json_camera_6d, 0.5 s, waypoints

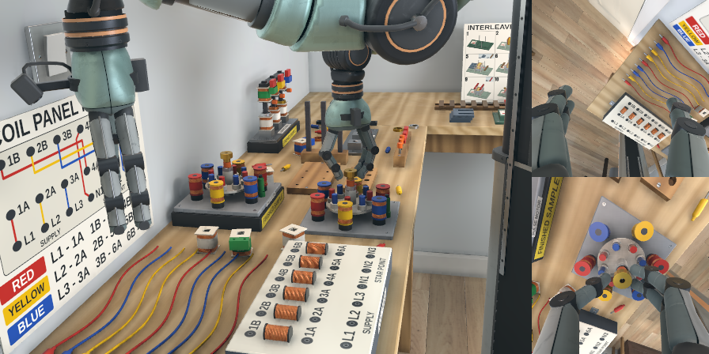R 165 -13 1190, 6 95 32, 96 -15 24, 26, tips 0 -22 146, 12 22 146, -12 21 147. L -151 15 620, 6 94 32, -34 -29 90, 126, tips 0 75 145, 12 -74 147, -12 -74 147. Base. Camera 1288, -5 -94 -32
{"right": {"position": [0.165, -0.013, 1.190], "rotation": [-0.274, -0.292, 0.916, 0.960, -0.147, 0.240], "gripper": 0.026, "thumb": [0.000, -0.022, 0.146], "index": [0.012, 0.022, 0.146], "middle": [-0.012, 0.021, 0.147]}, "left": {"position": [-0.151, 0.015, 0.620], "rotation": [-0.939, 0.161, -0.304, -0.339, -0.287, 0.896], "gripper": 0.126, "thumb": [0.000, 0.075, 0.145], "index": [0.012, -0.074, 0.147], "middle": [-0.012, -0.074, 0.147]}, "base": [0.000, 0.000, 0.000]}

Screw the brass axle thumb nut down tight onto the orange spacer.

{"right": {"position": [0.166, -0.012, 1.190], "rotation": [0.218, -0.328, 0.919, 0.974, 0.006, -0.229], "gripper": 0.004, "thumb": [0.000, -0.012, 0.143], "index": [0.012, 0.015, 0.146], "middle": [-0.012, 0.014, 0.145]}, "left": {"position": [-0.151, 0.015, 0.619], "rotation": [-0.939, 0.161, -0.304, -0.339, -0.288, 0.896], "gripper": 0.126, "thumb": [0.000, 0.075, 0.145], "index": [0.012, -0.074, 0.147], "middle": [-0.012, -0.074, 0.147]}, "base": [0.000, 0.000, 0.000]}
